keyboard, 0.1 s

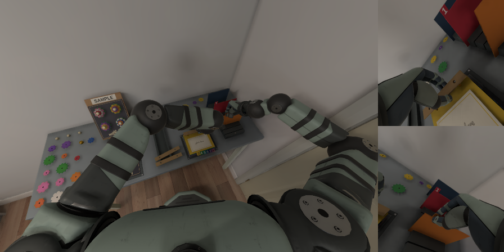R 199 547 423, -21 98 5, -9 -7 99, 0, tips 12 33 105, 13 46 106, 5 36 62, -8 34 56. L 50 623 372, 0 100 -4, 34 -3 -94, 18, tips 12 -23 105, 20 -53 105, 6 -54 106, -9 -34 52. Base. Head -6 57. Camera 684, 0 84 54, 100 0 0

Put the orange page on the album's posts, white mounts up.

R> thumb 1 0 -2 index 0 -1 -2 L> f1 x15
